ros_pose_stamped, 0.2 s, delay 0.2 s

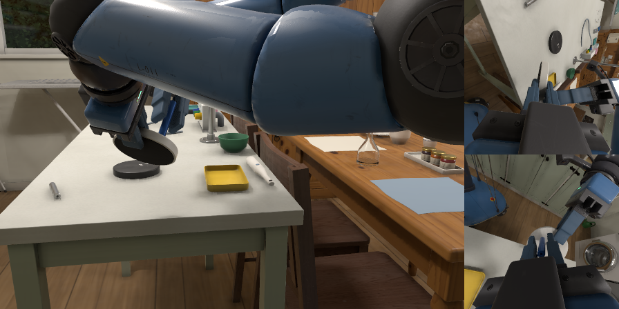R 631 -109 158, -29 73 -62, 46 68 58, 23. L 650 -51 143, 34 -68 -65, 6 -67 74, 15. Camera 287 417 266, 39 -88 -26, -91 -41 0
right_pose: {position: {x: 0.6306, y: -0.1088, z: 0.1578}, orientation: {x: -0.161, y: -0.886, z: -0.369, w: 0.230}}
right_gripper: {position: 0.0230}
left_pose: {position: {x: 0.6502, y: -0.0506, z: 0.1430}, orientation: {x: 0.903, y: 0.096, z: 0.145, w: 0.394}}
left_gripper: {position: 0.0149}

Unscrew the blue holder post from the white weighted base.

right_pose: {position: {x: 0.6310, y: -0.1068, z: 0.1579}, orientation: {x: -0.481, y: -0.734, z: -0.347, w: 0.329}}
left_pose: {position: {x: 0.6489, y: -0.0505, z: 0.1463}, orientation: {x: 0.900, y: 0.096, z: 0.147, w: 0.399}}
left_gripper: {position: 0.0000}
